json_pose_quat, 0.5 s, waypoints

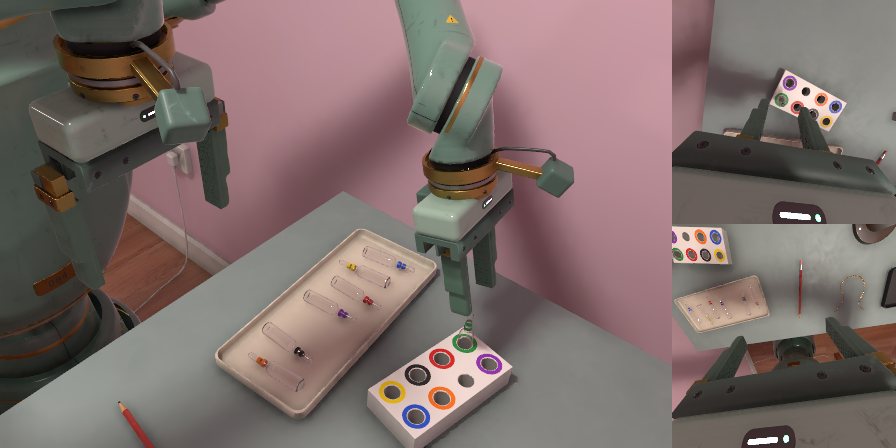R 461 -24 266, 0 0 -100, 0 -100 0, 110. L 625 219 114, 26 -1 -97, -1 -100 1, 42. Camera 788 -223 561, -48 61 -63, 78 62 1
{"right": {"position": [0.461, -0.024, 0.266], "rotation": [0.000, 1.000, 0.000, -0.001], "gripper": 0.110}, "left": {"position": [0.625, 0.219, 0.114], "rotation": [0.005, 0.991, -0.003, 0.131], "gripper": 0.042}}

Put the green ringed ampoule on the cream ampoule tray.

{"right": {"position": [0.460, -0.024, 0.266]}, "left": {"position": [0.628, 0.219, 0.047]}}
